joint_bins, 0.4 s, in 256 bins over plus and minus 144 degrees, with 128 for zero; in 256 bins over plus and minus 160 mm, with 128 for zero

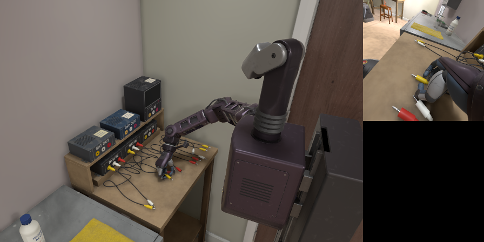R joints 56 59 -91 72 132 -55 -73, 410 -261 801, -31 14 -94, 40 92 0, 10, tips 15 24 91, 14 56 92, 6 37 62, -8 33 56, -18 32 50. Torso joints 706. Base. Camera 56 538 1619, 30 -80 -51, -93 -37 3

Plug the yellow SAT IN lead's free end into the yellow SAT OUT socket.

127 128 128 129 128 129 128 31 128 128 127 128 128 128 128 128 128 128 128 128 128 128 128 128 128 128 128
